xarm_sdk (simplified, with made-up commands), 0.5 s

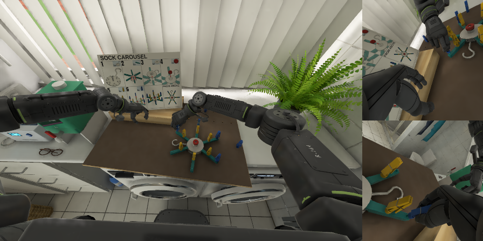R 527 41 67, 14 19 -97, -46 88 11, 2, tips 11 31 105, 18 47 105, 5 44 104, -8 36 47, -19 35 42. L 525 221 124, 0 0 -100, -71 70 0, 36, tips 12 -15 104, 20 -63 105, 6 -64 105, -8 -34 55, -18 -33 50. Base. Head 2 49. Camera 132 5 584, 65 2 -76, 4 -100 0
right.set_servo_cartesian([526.7, 41.0, 67.1, 173.6, 12.0, -153.7])
right.set_gripper_position(20)
right.move_thumb(11.2, 31.1, 104.9)
right.move_index(18.3, 46.8, 104.9)
right.move_middle(5.5, 44.2, 103.8)
right.move_ring(-8.5, 36.1, 46.5)
right.move_little(-18.7, 35.2, 42.2)
left.set_servo_cartesian([524.6, 220.8, 124.0, 179.9, -0.2, -134.8])
left.set_gripper_position(378)
left.move_thumb(12.4, -15.1, 104.4)
left.move_index(20.2, -63.3, 105.2)
left.move_middle(5.8, -63.6, 105.3)
left.move_ring(-8.0, -33.7, 55.3)
left.move_little(-17.8, -32.9, 49.8)
base.move(0.0, 0.0, 0.0)
head.move(2.2, 49.2)

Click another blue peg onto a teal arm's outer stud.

right.set_servo_cartesian([526.3, 42.8, 67.0, 171.8, 10.2, -158.7])
right.set_gripper_position(0)
right.move_thumb(16.2, 46.1, 98.9)
right.move_index(16.9, 35.2, 99.8)
right.move_middle(5.5, 40.2, 101.8)
right.move_ring(-8.9, 35.5, 47.0)
right.move_little(-17.6, 34.4, 42.8)
left.set_servo_cartesian([524.5, 220.7, 124.0, 179.9, -0.2, -134.8])
left.set_gripper_position(372)
left.move_thumb(12.5, -15.2, 104.4)
left.move_middle(5.8, -63.3, 105.2)
left.move_ring(-8.0, -33.7, 55.0)
left.move_little(-17.5, -33.3, 48.9)
base.move(0.0, -0.1, 0.0)
